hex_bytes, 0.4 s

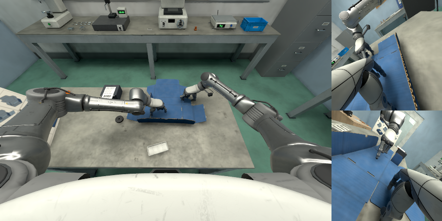R 164 670 545, -9 100 0, -99 -9 4, 33, tips 14 15 122, 17 81 123, 7 47 80, -11 44 72. L -48 660 423, 1 100 1, -95 2 -31, 59, tips 10 2 134, 15 -99 136, 7 -47 72, -11 -45 63. Base. Head 0 56. Camera 677, 0 83 56, 100 0 0

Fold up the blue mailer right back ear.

7FC80A78E7688097F1D4480C83480080080080080080080080080080080080080080080080092B7FE8587FD7FE7AC7F48007FC7F87FF7FC7FA800800800800800
